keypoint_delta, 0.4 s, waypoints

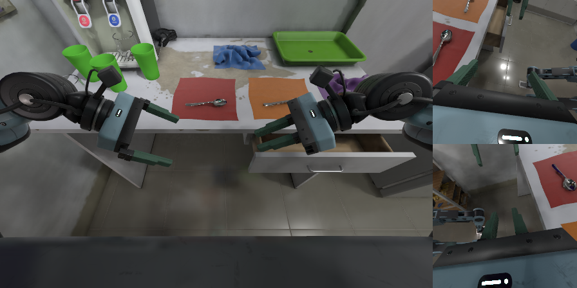R 104 289 197, -81 59 -1, 0 1 100, 30. L -106 289 201, 81 59 1, 1 0 -100, 110. Base. Head 0 57. Camera 496, 0 84 54, 100 0 0

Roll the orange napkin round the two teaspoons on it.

R500500501500500500501500500 L502501501499499499499501499 B532452500 E499499
